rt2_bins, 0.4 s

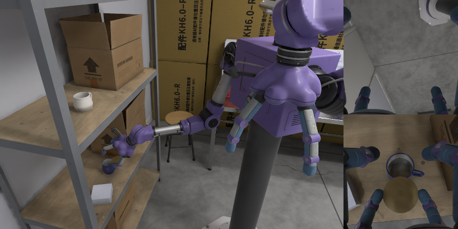R 700 -398 145, 57 -44 -70, -82 -27 -51, 101, tips 0 -60 179, 60 0 179, 0 61 179, -61 -1 179. L 329 363 694, 0 0 -100, 0 -100 0, 195, tips 0 110 179, 110 0 179, 0 -110 179, -110 0 179. Camera 689 711 1001, -27 -83 -49, -95 31 0

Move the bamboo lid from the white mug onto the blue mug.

0 133 124 127 128 128 128 143 128 128 128 128 128 128 128 127 127 129 129 127 128 128 128 128 128 128 0 128 128 128 128 128 128 128 128 128 128 128 128
